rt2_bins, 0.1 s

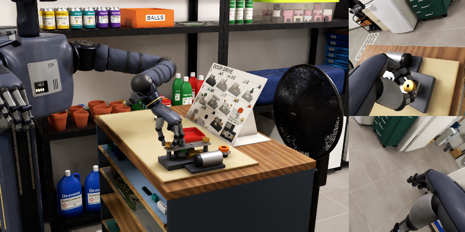R 455 -353 306, 0 0 -100, 100 0 0, 96, tips 15 -12 123, 21 106 124, 4 106 125, -13 107 122, -28 104 102. L 513 181 96, 0 -1 -100, -96 -27 0, 18, tips 15 -30 124, 23 -63 125, 5 -63 125, -10 -42 56, -22 -41 51. Base. Camera 1283 -883 590, -55 78 -29, 82 58 0

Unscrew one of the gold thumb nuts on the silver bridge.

0 128 128 128 128 128 128 0 128 128 128 128 128 128 128 128 128 128 128 128 128 128 128 128 129 127 128 128 130 210 126 133 129 128 125 129 128 126 129 128 129 128 128 128 128 128 128 128
